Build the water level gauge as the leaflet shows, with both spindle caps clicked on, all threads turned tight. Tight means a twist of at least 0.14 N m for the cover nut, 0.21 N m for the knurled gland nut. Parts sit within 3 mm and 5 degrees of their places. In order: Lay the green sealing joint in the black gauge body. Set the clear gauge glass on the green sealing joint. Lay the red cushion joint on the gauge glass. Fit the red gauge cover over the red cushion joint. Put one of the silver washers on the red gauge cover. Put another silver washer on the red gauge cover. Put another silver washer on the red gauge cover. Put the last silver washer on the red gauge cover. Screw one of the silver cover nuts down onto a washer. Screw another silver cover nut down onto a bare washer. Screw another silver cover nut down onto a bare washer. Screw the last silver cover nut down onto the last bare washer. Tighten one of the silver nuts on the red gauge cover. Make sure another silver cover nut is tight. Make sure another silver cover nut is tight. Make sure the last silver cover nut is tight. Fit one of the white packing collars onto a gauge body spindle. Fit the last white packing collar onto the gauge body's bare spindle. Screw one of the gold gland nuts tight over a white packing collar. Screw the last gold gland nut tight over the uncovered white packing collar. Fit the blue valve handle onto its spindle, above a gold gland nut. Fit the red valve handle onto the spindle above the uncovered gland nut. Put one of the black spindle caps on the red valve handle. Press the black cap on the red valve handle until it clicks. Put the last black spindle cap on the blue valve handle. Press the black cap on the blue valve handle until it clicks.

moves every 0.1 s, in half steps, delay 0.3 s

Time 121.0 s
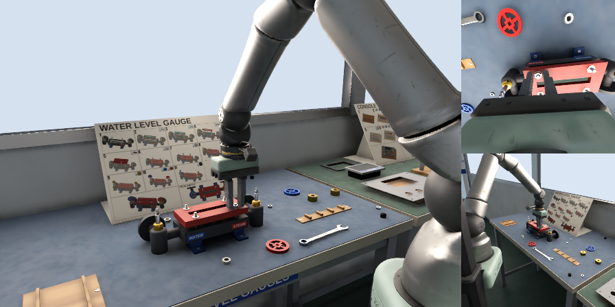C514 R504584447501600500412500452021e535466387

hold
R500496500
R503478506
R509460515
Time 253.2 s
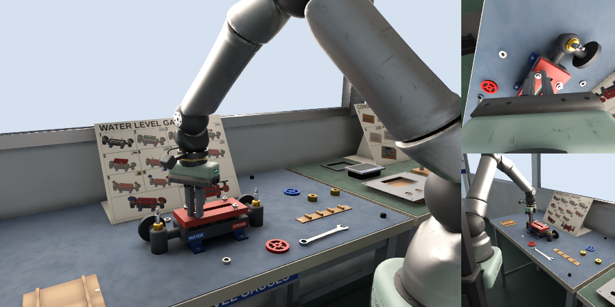C514 R480584433501600500411500545013e529470382

R498500500500516500500
hold
hold
R498500500500500500510
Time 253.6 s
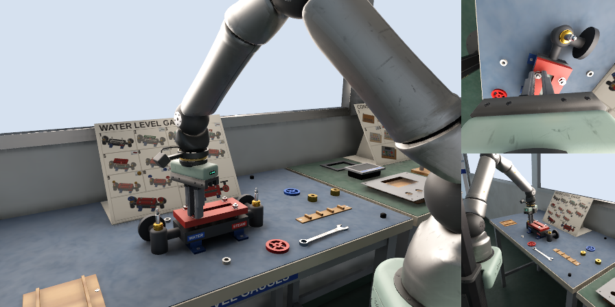C514 R480584433500600500422500563013e527470380

R498500500500500500507
R500500500
hold
R500490502
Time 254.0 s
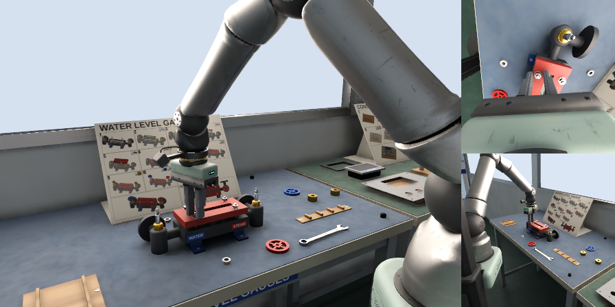C514 R480584434500600500423500563023e527470380

R497472508
R488462523500494500500
R474464545500486500500
R469486553500486500503
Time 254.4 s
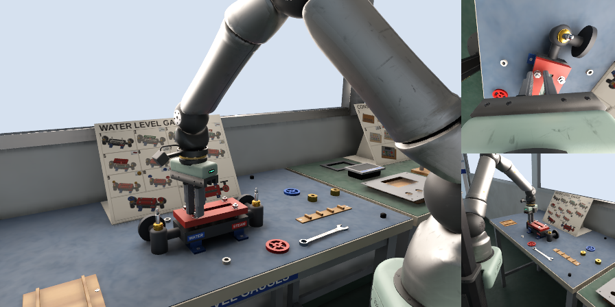C514 R480582434500600500423500564020e528470380

R476516544500488500500
R484534528500492500500
R491536513500496502500
R498528504
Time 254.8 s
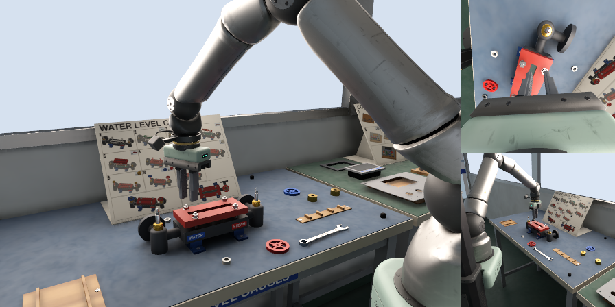C514 R475577443500600500418500557023e527472383

hold
hold
hold
R500500500500500500476
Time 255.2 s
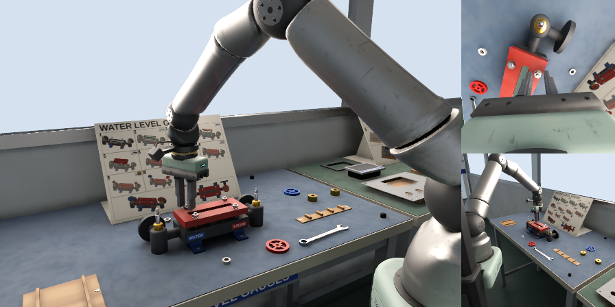C514 R473584446500600500416500554023e523477388

hold
hold
hold
hold
hold
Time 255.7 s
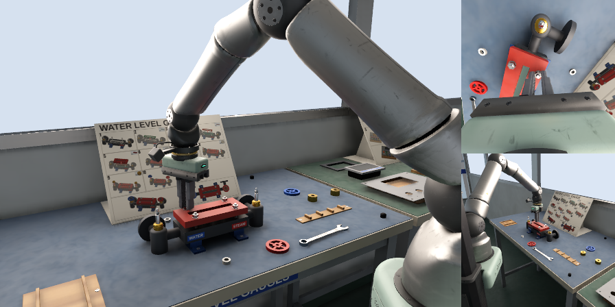C514 R473584446500600500416500554012e523477388

R498500500500516500500
R498500500500532500500
R498500500500538500500e496502496
R498500500500538500500
R498500502500540500500
R498500502500538500500
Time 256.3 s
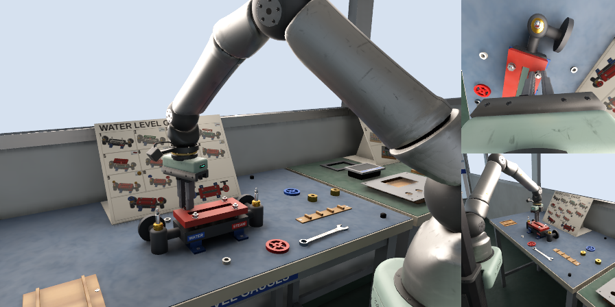C514 R473584446500600500422500563012e522477387

R498500502502532500500
R498500502502526502500
R498500502500516502500
hold
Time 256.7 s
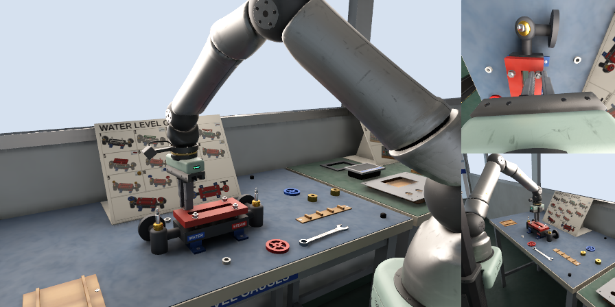C514 R473584446500600499442501581014e521478386

hold
R498500502502500500510
R498500502502500500507
hold
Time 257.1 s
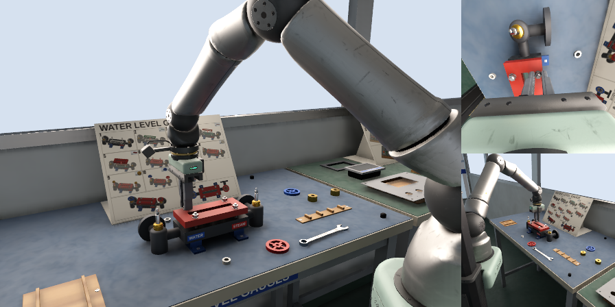C514 R473584446500600499452500588014e520478385

hold
hold
hold
R498482502
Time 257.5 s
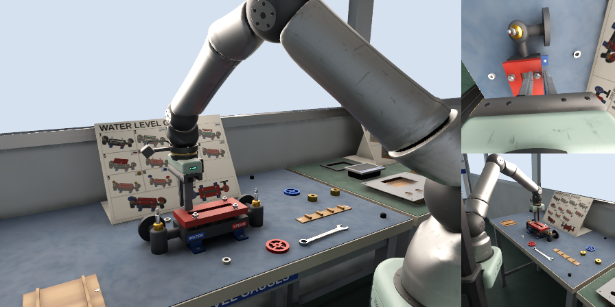C514 R473584446500600500452500588021e520478385

R495464507500500500504
R484464524
R470480543500500500504
R455506562
R446528571500500500504
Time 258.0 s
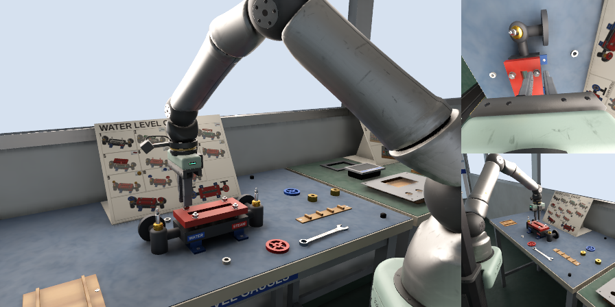C514 R473580446500600500452500588025e521477384

R446542571
R453544560
R469542539
R486534519
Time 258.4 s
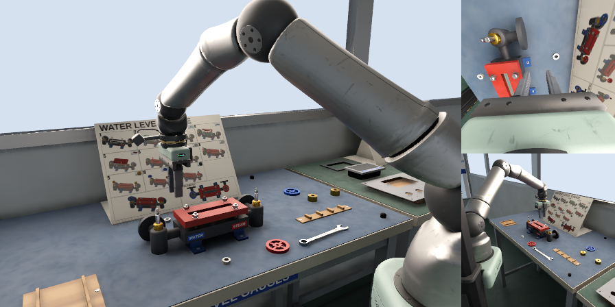C514 R464580459501600500452500588033e515488393

R495518507
hold
hold
hold
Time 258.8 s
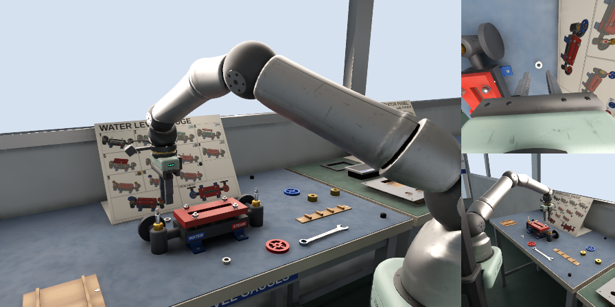C514 R456589468500600500452500588033e511501402

R500500500
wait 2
R500518500
R500538500
R500552500
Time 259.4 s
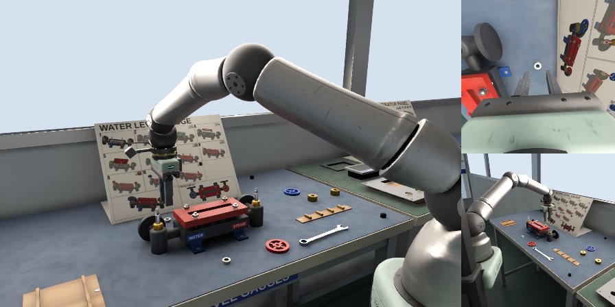C514 R456590468500600500452500588033e511502402

R500554498
R500544498
R500528500
hold
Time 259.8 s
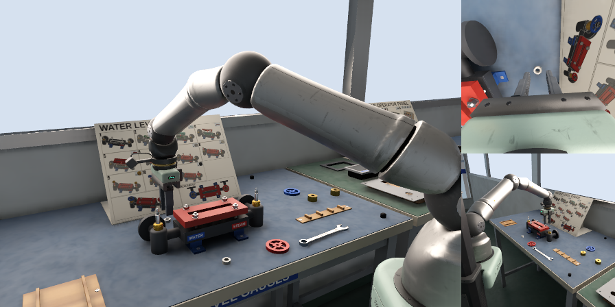C514 R456599468500600500452500588033e509505403

R500502500
R500500500500500500476
hold
hold
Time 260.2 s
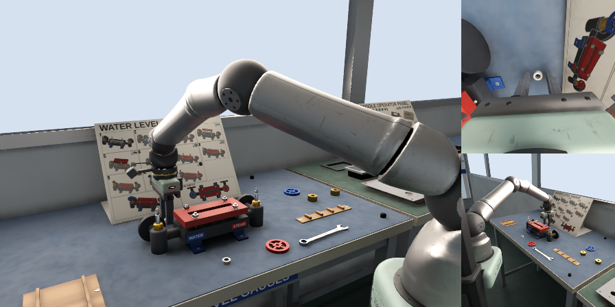C514 R456604468500600500452500588033e508508404

hold
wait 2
R502480500
R506456499
R520432498500494500500
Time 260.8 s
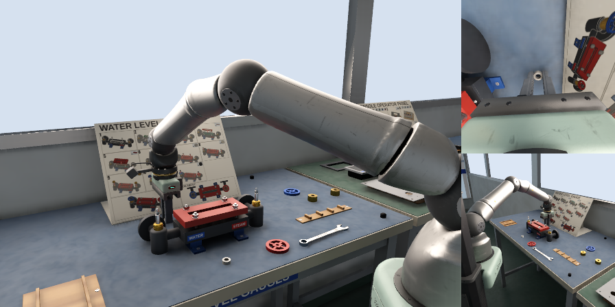C514 R456604468500600500452500588017e508508404

R538420499500488500500
R566422496498480500500
R588434492498474500500
R600450493500472500500
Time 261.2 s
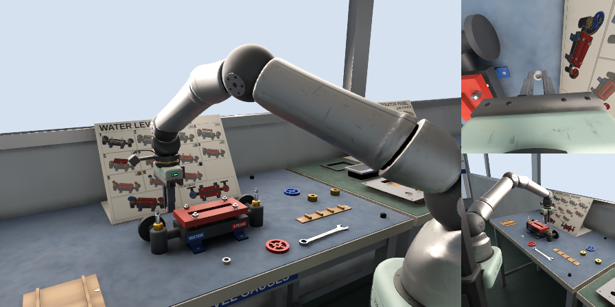C514 R459593468500600500449500586017e510502402

R606462492500468498500
R610470492500468498500
R612472492500468498500
R610472490500468498500
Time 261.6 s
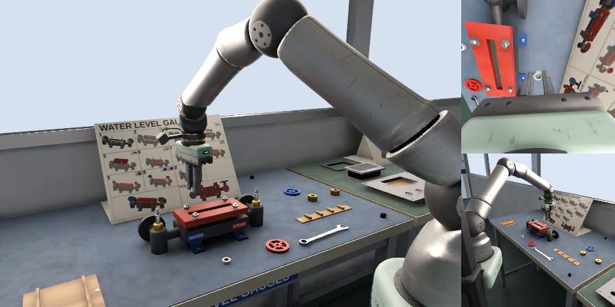C514 R479579467499600500433499574017e522483398

R606476492500468500500
R594484494498472500500
R578492493498476498500
R550506496500484498500
